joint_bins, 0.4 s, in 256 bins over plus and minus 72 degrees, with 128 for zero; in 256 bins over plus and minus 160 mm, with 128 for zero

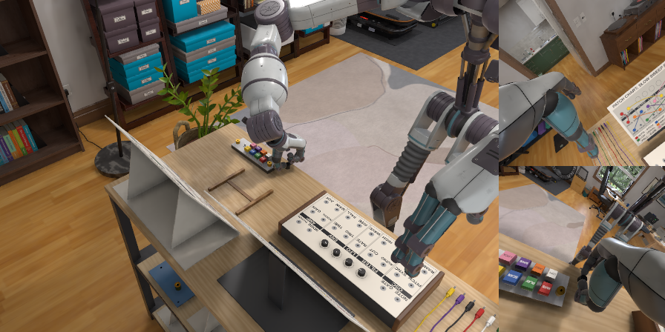R joints 84 37 -95 92 102 -96 -127, 546 -160 21, 0 0 -100, -100 -4 0, 3, tips 24 40 133, 27 73 135, 9 54 86. L joints 99 64 -60 88 73 -80 20, 771 488 483, 0 0 -100, -100 0 0, 119, tips 22 14 152, 30 -130 154, 6 -130 154. Torso joints 534. Base. Camera 1186 668 936, -38 -65 -66, -86 52 -1

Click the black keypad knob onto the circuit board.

129 128 128 128 128 128 128 0 128 128 128 128 128 128 128 128 124 128 128 128 128 128 128 128 255 128 128 128 128 128 128 128 128 128 128 128 128 128
